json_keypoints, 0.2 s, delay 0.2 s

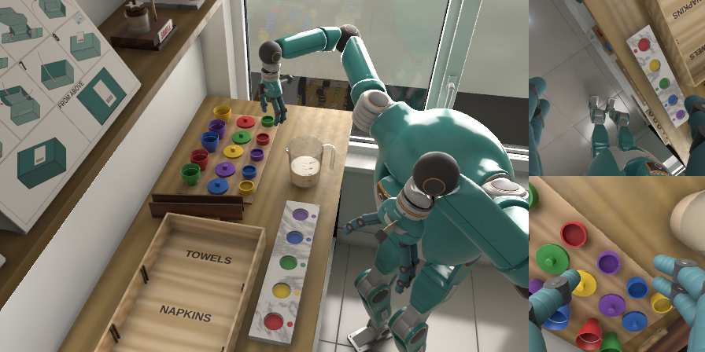R 238 -532 191, 0 0 -100, -3 100 0, 69, tips 0 -44 146, 12 42 147, -12 42 147. L 470 248 411, 21 -20 -96, 16 -96 23, 126, tips 0 75 145, 12 -74 147, -12 -74 147. Base. Camera 939 663 1170, -36 -65 -67, -86 51 -3
{"right": {"points": [237.6, -531.3, 310.6, 239.2, -576.2, 190.7, 236.3, -487.0, 190.5], "thumb": [0.0, -44.1, 145.6], "index": [11.5, 42.4, 146.8], "middle": [-11.5, 42.4, 146.8]}, "left": {"points": [444.8, 271.2, 526.1, 482.1, 177.5, 428.3, 458.7, 317.6, 394.3], "thumb": [0.0, 75.1, 145.4], "index": [11.5, -74.1, 146.5], "middle": [-11.5, -74.1, 146.5]}, "base": [0.0, 0.0, 0.000]}

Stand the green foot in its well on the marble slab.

{"right": {"points": [199.5, -612.0, 264.7, 201.4, -658.6, 145.2, 197.7, -568.0, 144.2], "thumb": [0.0, -45.2, 145.7], "index": [11.5, 43.3, 146.8], "middle": [-11.5, 43.3, 146.8]}, "left": {"points": [444.6, 270.8, 526.6, 482.0, 177.2, 428.7, 458.5, 317.3, 394.7]}, "base": [0.0, 0.2, 0.000]}
